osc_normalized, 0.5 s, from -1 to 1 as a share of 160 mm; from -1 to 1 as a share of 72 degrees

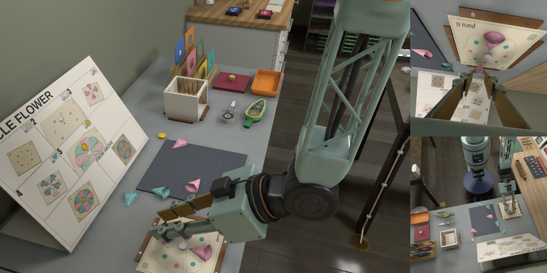R 866 140 58, 81 0 -58, -1 100 0, 38. Camera 656 559 666, 22 -75 -62, -96 -28 1

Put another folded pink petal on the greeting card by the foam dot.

[0.016, 0.056, -0.029, 0.002, 0.002, -0.004, 0.63]
